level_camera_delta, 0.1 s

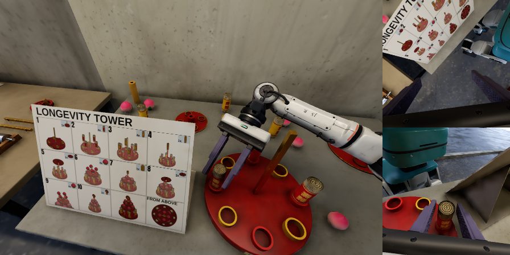R 66 384 214, -53 58 -61, -76 0 65, 52. L -344 159 90, 0 100 0, 64 0 -77, 128. Base. Head -10 43. Camera 492, 0 69 73, 100 0 0

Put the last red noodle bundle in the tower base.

R499461508500507500500 L500500500 B500500500
